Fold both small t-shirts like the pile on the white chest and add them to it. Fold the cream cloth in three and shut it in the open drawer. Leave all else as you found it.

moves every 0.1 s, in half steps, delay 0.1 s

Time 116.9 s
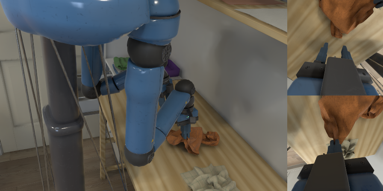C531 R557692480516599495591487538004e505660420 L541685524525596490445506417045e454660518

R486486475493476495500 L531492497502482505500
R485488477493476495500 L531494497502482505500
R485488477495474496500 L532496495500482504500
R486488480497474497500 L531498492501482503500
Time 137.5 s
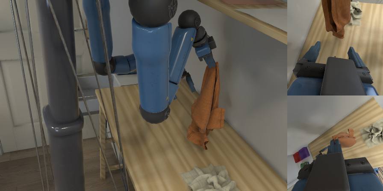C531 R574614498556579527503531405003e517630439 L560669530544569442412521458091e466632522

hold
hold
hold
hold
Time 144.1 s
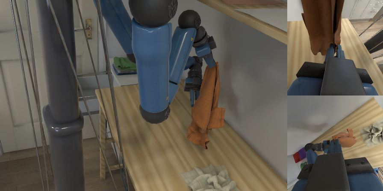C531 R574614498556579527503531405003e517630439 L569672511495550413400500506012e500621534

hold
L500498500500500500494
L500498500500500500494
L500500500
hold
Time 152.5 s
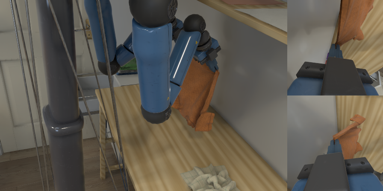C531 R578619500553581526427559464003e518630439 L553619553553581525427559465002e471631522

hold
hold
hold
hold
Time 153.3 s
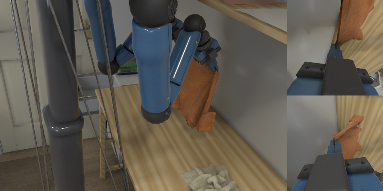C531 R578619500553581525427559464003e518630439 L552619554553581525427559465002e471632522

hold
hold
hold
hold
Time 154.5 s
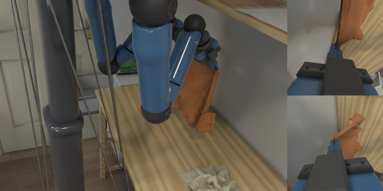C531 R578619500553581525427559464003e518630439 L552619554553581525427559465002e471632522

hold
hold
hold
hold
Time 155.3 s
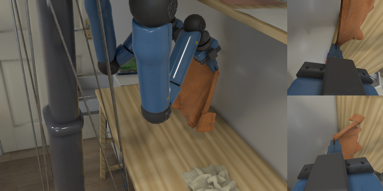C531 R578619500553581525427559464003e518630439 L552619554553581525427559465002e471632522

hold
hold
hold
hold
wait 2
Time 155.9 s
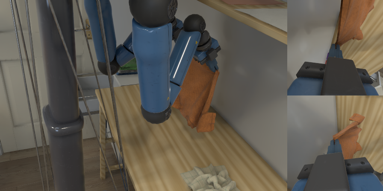C531 R578619500553581525427559464003e518630439 L552619554553581525427559465002e471632522

hold
R495500496504504501500 L507500503504504501500
R489500494509510504500 L518500505507510505500
R482498491512514507500 L528498506510516508500
R476498489514516508500 L533498508512520507500
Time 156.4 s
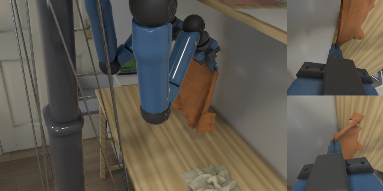C531 R577619499553581526425559469003e517630438 L554619554553581525425558469002e473631523

R474500490516520508500 L538500506513522505500
R471500493519522507500 L541498505513526505500
R468498494517524506500 L542498503513528505500
R468500494515524506500 L541498499511528504500
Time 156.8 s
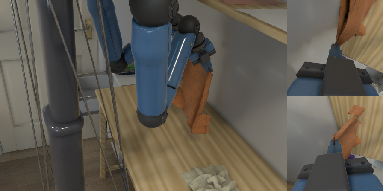C531 R571619497552580529419557488003e514631434 L563619556553582524418556489002e480630525

R470500499516524504500 L540498496510528502500
R472500500516524504500 L541500494508528501500
R471500502516522504500 L540500491508530501500
R471500504516520504500 L540498490508530501500
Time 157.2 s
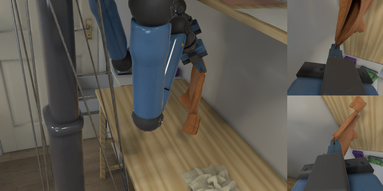C531 R564619497555579529417554510003e510632431 L572619555555581518417554511002e486628527

R470500506516518504500 L540498485506528500500
R470498510514516503500 L539498481506530500500
R472498513512514502500 L538500480504530500500
R473500513511514504500 L536500479504530500500
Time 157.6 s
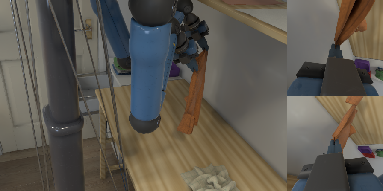C531 R558619498557577530418550529003e508632428 L581619552558581510421552533002e491626529

R475500514509514505500 L531500480504530500500
R477500517504512506500 L530498477505530498500
R478500517502508505500 L528498476503530497500
R480500518502504505500 L526500476503530499500
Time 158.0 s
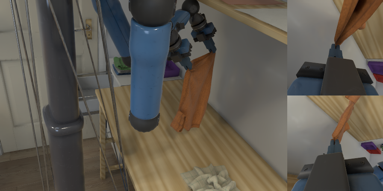C531 R552619502557577529420545540003e508632431 L589619547559581499431551552002e496624530

R481502521503498508500 L524500475504530500500
R483502521503492508500 L521502474504530500500
R486502520502488507500 L519502473503530499500
R487502523502484507500 L519502473503530499500
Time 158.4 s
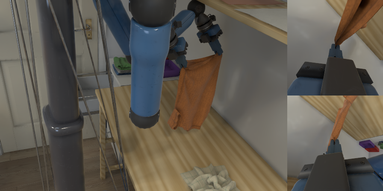C531 R548620506553579531418540540003e508631434 L594620541558581488446549568002e500622531

R490502522502482505500 L516502474503526499500
R492502521502484505500 L513502477500524500500
R494502515500488504500 L506502483500520500500
R496500511499490504500 L504500489501514498500
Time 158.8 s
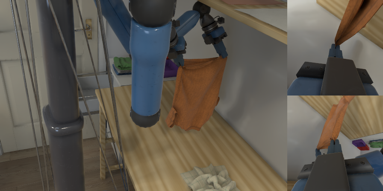C531 R546620511545581538412536530003e509631435 L598621535554581477461549578002e504620531

R496500505499494502500
L501498498500502500500
hold
hold
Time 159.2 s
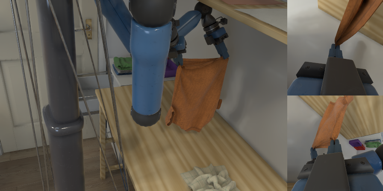C531 R545620513542582540410534526003e509631436 L599621534553580473467549581002e505619532

hold
hold
hold
hold
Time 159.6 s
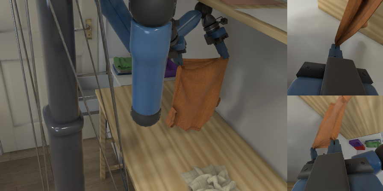C531 R545620513542581540410534526003e509631436 L599621534553581473467549581002e505619532

hold
hold
hold
hold
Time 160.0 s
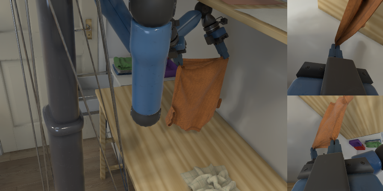C531 R545620513542581540410534526003e509631436 L599621534553581473467549581002e505619532

hold
hold
hold
hold
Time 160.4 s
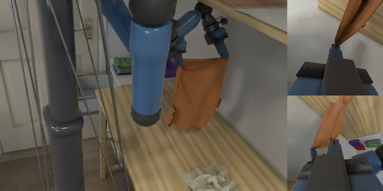C531 R545620513542581540410534526003e509631436 L599621534553581473467549581002e505619532

hold
hold
R498506506502498501500 L496506505
R493516512503494499500 L492516510
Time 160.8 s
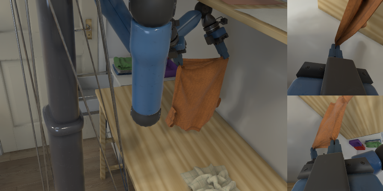C531 R545620513542581540410534526003e509631436 L599621534553581473467549581002e505619532

R489524517504490500500 L489524517503500499500
R487530523506488502500 L487530523503498499500
R484534526507488503500 L484534526
R483536528507488503500 L483536528503498499500
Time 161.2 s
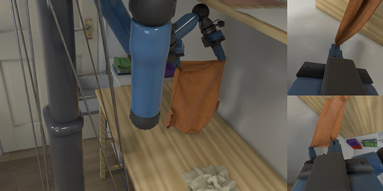C531 R543626517539580545408533521003e508632432 L597626538553581475466548581002e501621532

R482536530507488503500 L484536530
R484536530509488505500 L482536530503496499500
R482536530509488505500 L482536532503496497500
R482536530509490505500 L482536532503496497500
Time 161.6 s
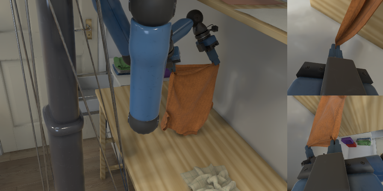C531 R540634523533579553406530514003e507632427 L593634544555581477465547581002e495624532

R482534532508490507500 L482536532503494499500
R482534532507490509500 L483534532503494499500
R482534532508492512500 L483534532503492497500
R482534530508492512500 L482534532503490497500
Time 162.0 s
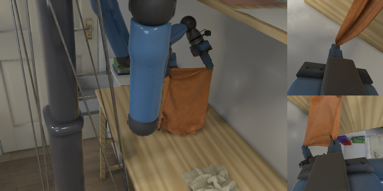C531 R536642530524577559403524509003e507632425 L589642551557580481463546581002e489626532

R483530528508492512500 L482532530503488497500
R484526526508494512500 L486526527503488497500
R488520521507496511500 L488520521501490498500
R492514514503498508500 L491514514500494500500
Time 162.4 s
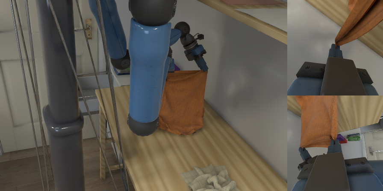C531 R532649537514575565401514505003e507632425 L586649558560579487457545578002e483628531

R495506507 L495508507
hold
hold
hold
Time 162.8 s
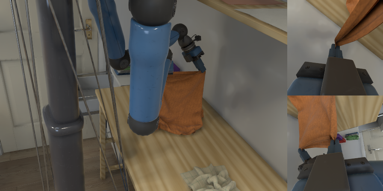C531 R531651539511574566401511504003e507632426 L584651560560579489455545577002e482629531

hold
hold
L501498498
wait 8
R501500498 L501500496 B500501500
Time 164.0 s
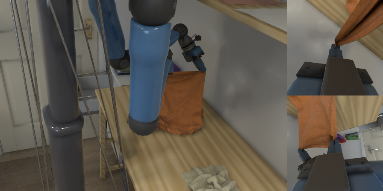C531 R531651539511574566401511504003e507632426 L584651560560579489455545577002e482629531

R502500494 L502498494 B500502500
R503500493 L502498494 B500504500
R503500493 L503500493 B501505500
R503500493 L503500493 B501505500
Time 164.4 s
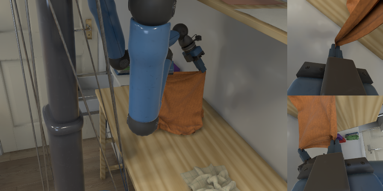C531 R531651539511574567401511504003e507632426 L585651560560579489455545577002e481629531

R504500491 L504500491 B500506500
R505500487 L505500487 B500507500
R504498484 L505498482 B501508500
R505498482 L505498482 B501509500
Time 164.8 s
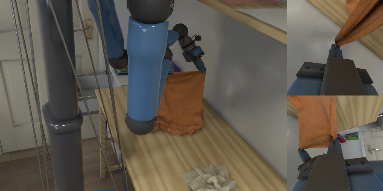C531 R531651539511574566401511504003e505632426 L584651560560579489455545577002e480629533

R507500481 L506500483 B500510500
R509500482 L509500482 B500510500
R507500481 L508500479 B501511500
R509500478 L509498478 B501512500
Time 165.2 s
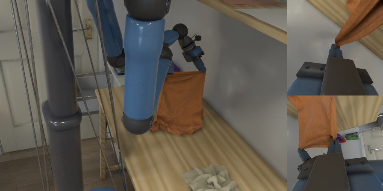C531 R531651539511574567401511504003e503632427 L584651560560579489455545577002e479629536

R511500476 L509498476 B501512500
R509500476 L509500476 B501513500
R510500474 L509500476 B501514500
R510498474 L510500474 B501514500
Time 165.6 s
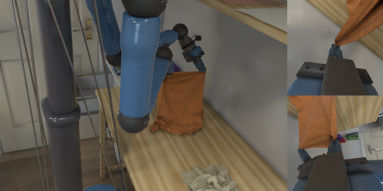C531 R531651539511574566401511504003e499632428 L584651560560579489455545577002e478629540

R510500474 L510498474 B501515500
R511500472 L511498472 B501515500
R511498472 L511500470 B501516500
R511500470 L511500470 B501516500
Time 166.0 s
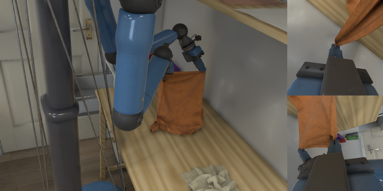C531 R531651539511574567401511504003e494632430 L584651560560579489455545577002e476629545

R513500471 L513498471 B501516500
R511500470 L513498471 B501516500
R512500468 L512500468 B502517500
R512500468 L511500470 B502517500
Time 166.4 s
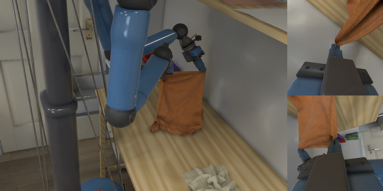C531 R531651539511574567401511504003e488631432 L585651560560579489455545577002e475629550

R513500471 L511500470 B501516500
R513500471 L512500468 B501516501
R512500468 L512498468 B501517501
R512500468 L511498470 B501517500
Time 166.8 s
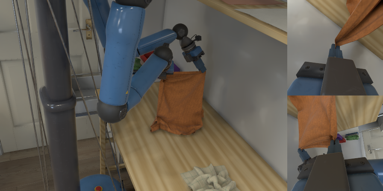C531 R531651539511574567401511504003e481630436 L584651560560579489455545577002e473628555

R511500470 L511500470 B501516499
R511498472 L511500470 B501516500
R511500472 L511500470 B501516500
R511500472 L511500470 B501516500
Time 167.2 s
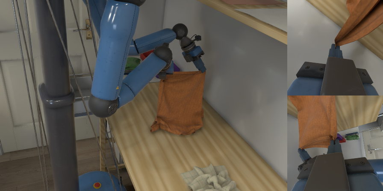C531 R531651539511574567401511504003e474629442 L584651560560579489455545577002e473628560

R511500472 L510498474 B501515500
R511500472 L510498474 B501514500
R510500474 L510498474 B501514500
R509498476 L510500474 B501513500
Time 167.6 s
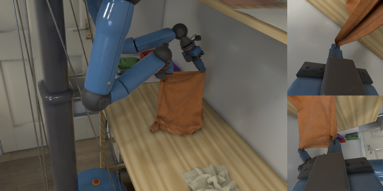C531 R531651539511574566401511504003e467628448 L584651560560579489455545577002e472627565

R511498476 L509500476 B501513500
R510500478 L509500478 B501512500
R508500479 L508500479 B501512500
R508500479 L507498481 B501511500
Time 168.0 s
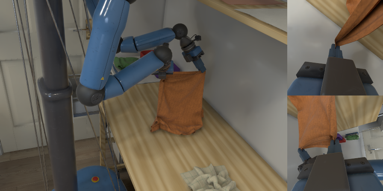C531 R531651539511574567401511504003e461627455 L584651560560579489455545577002e472626569

R507500481 L507498481 B501510500
R506500483 L506500483 B500509501
R506500483 L506500483 B500508501
R506500485 L506498485 B501507500
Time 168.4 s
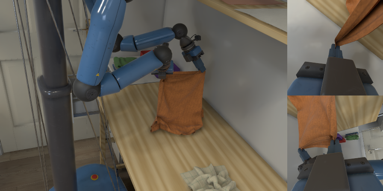C531 R531651540511574567401511504003e457627461 L584651561560579489455545577002e472626572

R504500489 L505498487 B501506499
R504500491 L504500489 B500506500
R504500491 L504500491 B500505500
R503498493 L502498494 B500504500
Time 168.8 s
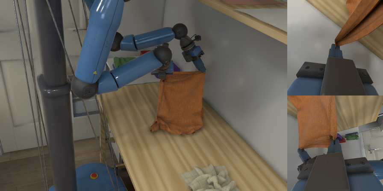C531 R531651539511574567401511504003e455627466 L584651560560579489455545577002e472625574

R502498494 L501498496
L501500496 B500501500
R501500498
hold
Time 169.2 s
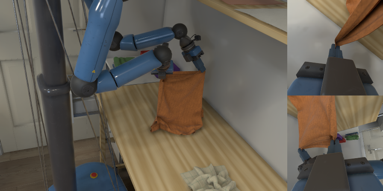C531 R531651539511574566401511504003e454627467 L584651560560579489455545577002e472625574

hold
hold
hold
hold
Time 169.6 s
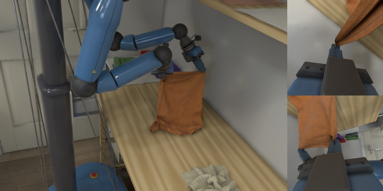C531 R531651539511574566401511504003e454627467 L584651560560579489455545577002e472625574

R495508507500504500500 L495508509500502500500
R492518516498510499500 L491516518
R486526527498514499500 L486524527497504501500
R481530533496516499500 L480530535497508501500
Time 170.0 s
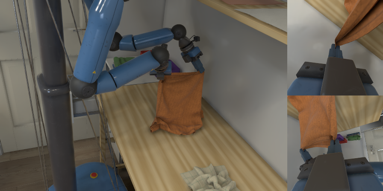C531 R530654542514574565401511509003e454626465 L583654563560579488456545577002e470625575

R479534539497518497500 L479536539497508501500
R478538541499518497500 L478540541499508502500
R476540540498516499500 L478542541500508500500
R478540541498514499500 L480540542500506500500
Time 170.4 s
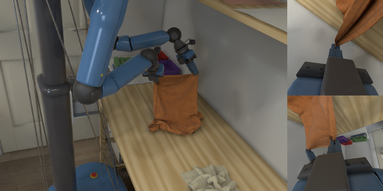C531 R525662551524576561403513522003e459625454 L578662572558579483460546579002e466627578

R478540541498512499500 L477540543500504500500
R477540543499510502500 L477542543502504501500
R475542542500506511500 L475544542504504501500
R478542541504504519500 L478540541506502500500
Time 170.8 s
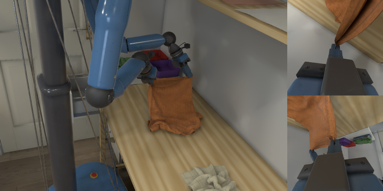C531 R520672560528577558405512529003e469627453 L573672581557580481463546581002e461629581

R480540535506502524500 L479538539511500500500
R479536533506502528500 L480536535513500501500
R482532532508502529500 L482534532513500501500
R482532530508502529500 L484534530515500501500
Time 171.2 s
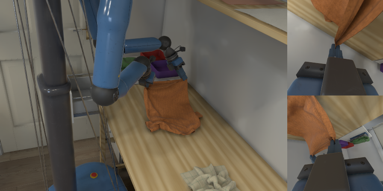C531 R516680569515578561405493532003e473629460 L569680590557581487464539584002e457630582

R482534532508502529500 L481536533515500499500
R482536536509502527500 L480538535515498499500
R479542539506500519500 L479542539516498497500
R476542540505500510500 L478544541516498497500
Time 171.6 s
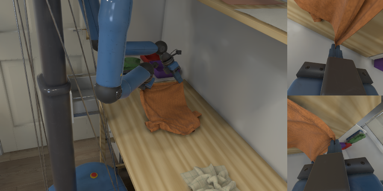C531 R512689576500575566410472532003e475631466 L565688597558582497463530588002e454630582

R476542540504500506500 L476544540513496499500
R477544538504502501500 L479542539511496498500
R478544536507502498500 L479544539512494496500
R479544537510502497500 L476544540512494496500
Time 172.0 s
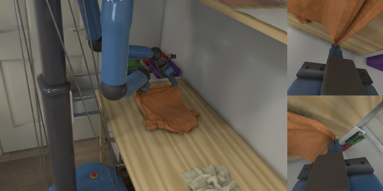C531 R506699585498573568411468531003e480632473 L560699606559580506461522590002e451631582

R479544539512502496500 L477544538510492495500
R477542538512504496500 L479544539510492495500
R478538535512504496500 L480540535510492495500
R482534530512502496500 L482534532508492497500
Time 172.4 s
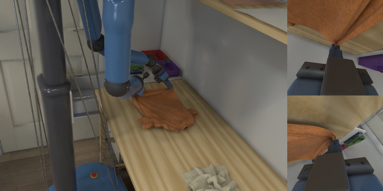C531 R502709594502567575411468531003e483632481 L555709615561577516457516589002e450631582

R485526522510502497500 L484526524507494498500
R490518515505502498500 L490518515505496498500
R495510509 L495510507
hold
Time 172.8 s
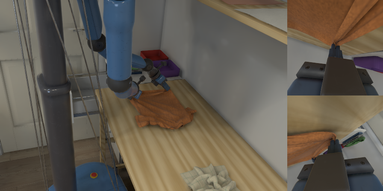C531 R499714599504562578410468530003e484632488 L552714620562575521454513588002e450631583

L500498500
hold
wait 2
L499500502
L499502502
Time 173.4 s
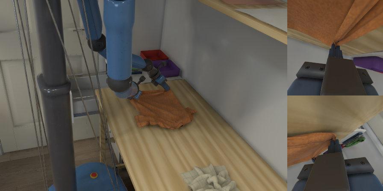C531 R499714599504562578410468530003e484632489 L552714620562575521454513588002e450631583

hold
hold
hold
R499504502 L499506504
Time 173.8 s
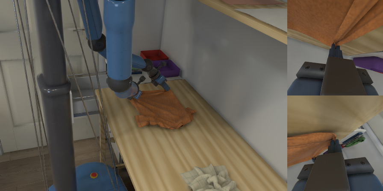C531 R499714599504562578410468530003e484632489 L552715620562575521454513588002e450631583

R499508504500500500517 L498512506500498500517
R499508504 L498512506
R499506502502500501527 L498508506500500500527
R497504501
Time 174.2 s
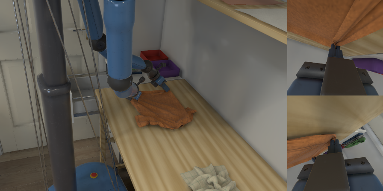C531 R499716599504562578410468530006e485632490 L552717621562575522453513587011e452631584

hold
L500500500
R500498500500500500504 L500500500500500500504
R500496500 L499496502
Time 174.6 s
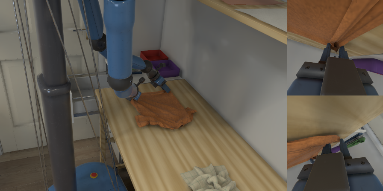C531 R499716600504562579410467530034e485632491 L552717621562575522453513587033e452631584

R500492500 L499490502
R501478496 L497476501
R503462493500498500500 L497458503500500500503
R504460489 L495444507500498500500
